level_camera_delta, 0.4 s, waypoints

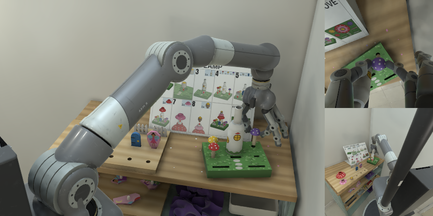R 338 718 1077, 4 100 -2, 81 -4 -59, 32, tips 0 -29 176, 30 97 176, 0 26 178, -30 94 176. Camera 828, 0 50 86, 100 0 0

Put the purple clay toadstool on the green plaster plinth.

R501507501501500502485t500512497i500500500m500482494r500500500
